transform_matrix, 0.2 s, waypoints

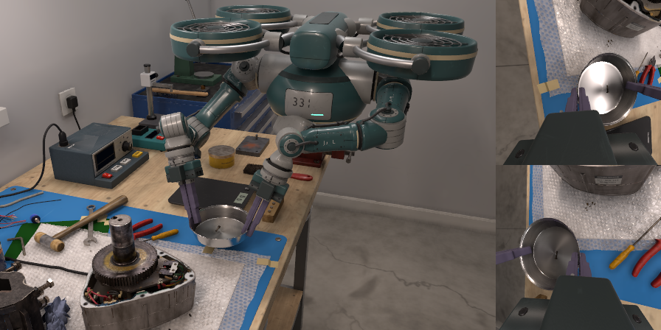R 414 -207 69, 28 32 -91, -3 -94 -34, 2. L 419 -69 68, 25 -33 -91, -2 -94 33, 2. Camera 1291 207 678, -86 -27 -44, -31 95 1
right matrix: 0.959 -0.033 0.281 0.414 -0.125 -0.940 0.317 -0.207 0.253 -0.340 -0.906 0.069; gripper: 0.002
left matrix: 0.967 -0.024 0.254 0.419 0.063 -0.942 -0.330 -0.069 0.247 0.335 -0.909 0.068; gripper: 0.002

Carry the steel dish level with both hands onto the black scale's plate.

right matrix: 0.958 -0.055 0.280 0.374 -0.146 -0.938 0.316 -0.230 0.245 -0.343 -0.907 0.069; gripper: 0.000
left matrix: 0.969 -0.046 0.241 0.382 0.041 -0.938 -0.344 -0.091 0.242 0.344 -0.907 0.069; gripper: 0.000
